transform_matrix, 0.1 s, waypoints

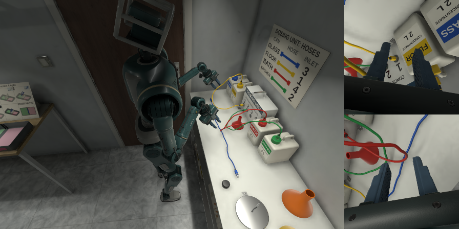R 367 -100 151, 56 -10 -82, -73 -53 -43, 34. L 514 273 147, 59 -24 -77, 77 43 46, 34. Base. Camera 51 -711 875, 6 72 -69, 98 -16 -7
right matrix: 0.389 -0.733 0.559 0.367 -0.844 -0.526 -0.102 -0.100 0.369 -0.432 -0.823 0.151; gripper: 0.034
left matrix: -0.222 0.774 0.593 0.514 0.871 0.430 -0.236 0.273 -0.438 0.464 -0.770 0.147; gripper: 0.034
base: 0.000 0.000 0.000

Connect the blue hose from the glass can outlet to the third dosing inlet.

right matrix: 0.146 -0.912 0.384 0.352 -0.910 -0.276 -0.310 -0.210 0.389 -0.304 -0.870 0.117
left matrix: -0.006 0.875 0.483 0.482 0.995 0.055 -0.087 0.272 -0.103 0.480 -0.871 0.112
base: 0.000 -0.001 0.000
